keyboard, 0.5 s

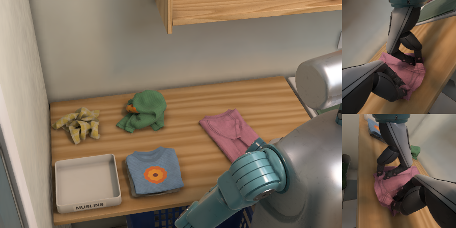R 366 1216 1192, 0 100 0, -79 0 62, 1, tips 15 34 125, 21 49 125, 2 50 125. L 288 1217 1158, 0 100 0, -3 0 -100, 1, tips 15 -33 125, 21 -49 125, 5 -50 125. Base. Camera 1234, 1 64 77, 100 -1 0

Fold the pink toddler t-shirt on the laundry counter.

R> a2 r31 w7 i1 q1 j2 x1 thumb 0 1 1 middle 0 -1 1 L> a4 r31 w5 i2 e1 x1
